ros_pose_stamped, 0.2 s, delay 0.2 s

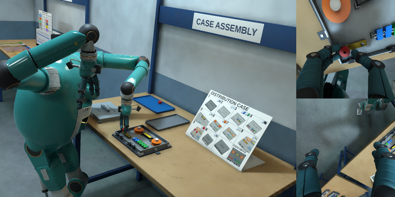R 298 -400 381, 1 0 -100, 0 100 0, 126, tips 0 -75 146, 12 74 147, -12 74 147. L 336 65 49, 0 0 -100, 45 -89 0, 26, tips 0 22 146, 12 -21 147, -12 -20 147. Base. Camera 678 -1378 780, -15 93 -34, 98 19 9
right_pose: {position: {x: 0.2980, y: -0.3998, z: 0.3814}, orientation: {x: -0.001, y: 1.000, z: 0.001, w: 0.003}}
right_gripper: {position: 0.1261}
right_thumb: {thumb_x: 0.0000, thumb_y: -0.0749, thumb_z: 0.1456}
right_index: {index_x: 0.0115, index_y: 0.0737, index_z: 0.1467}
right_middle: {middle_x: -0.0115, middle_y: 0.0737, middle_z: 0.1467}
left_pose: {position: {x: 0.3355, y: 0.0645, z: 0.0490}, orientation: {x: -0.973, y: -0.230, z: 0.001, w: 0.001}}
left_gripper: {position: 0.0256}
left_thumb: {thumb_x: 0.0000, thumb_y: 0.0221, thumb_z: 0.1462}
left_index: {index_x: 0.0115, index_y: -0.0208, index_z: 0.1471}
left_middle: {middle_x: -0.0115, middle_y: -0.0204, middle_z: 0.1469}
base: {forward: 0.0000, left: 0.0000, turn_left: 0.000}

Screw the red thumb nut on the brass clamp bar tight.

right_pose: {position: {x: 0.2982, y: -0.3997, z: 0.3814}, orientation: {x: -0.001, y: 1.000, z: 0.001, w: 0.003}}
right_index: {index_x: 0.0115, index_y: 0.0736, index_z: 0.1468}
right_middle: {middle_x: -0.0115, middle_y: 0.0736, middle_z: 0.1468}
left_pose: {position: {x: 0.3364, y: 0.0654, z: 0.0485}, orientation: {x: -0.794, y: -0.608, z: 0.001, w: 0.000}}
left_gripper: {position: 0.0262}
left_thumb: {thumb_x: 0.0000, thumb_y: 0.0222, thumb_z: 0.1461}
left_index: {index_x: 0.0115, index_y: -0.0207, index_z: 0.1472}
left_middle: {middle_x: -0.0115, middle_y: -0.0203, middle_z: 0.1468}
base: {forward: 0.0002, left: -0.0001, turn_left: 0.000}
